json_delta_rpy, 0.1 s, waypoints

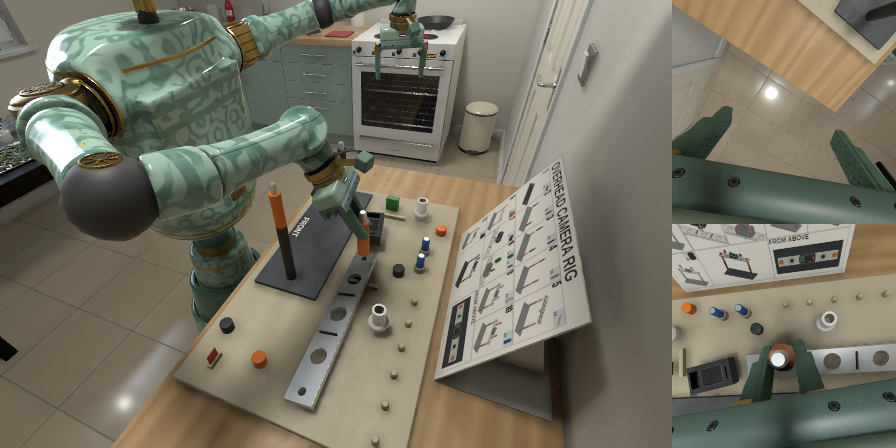R 514 -91 204, 48 6 -87, 13 -99 0, 23. L 435 452 323, -1 7 -100, -94 -35 -1, 110. Base. Camera 677 -558 632, -33 69 -64, 92 38 -5

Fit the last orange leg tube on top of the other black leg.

{"right": {"position": {"x": -47.8, "y": 88.4, "z": 30.0}, "rotation": {"roll": 0.2, "pitch": 0.1, "yaw": 16.9}, "grip": 0.11}, "left": {"position": {"x": -0.3, "y": 0.2, "z": 0.2}, "rotation": {"roll": -0.7, "pitch": 0.2, "yaw": 0.5}}, "base": {"forward": 0.6, "left": 0.3, "turn_left": 0.0}}
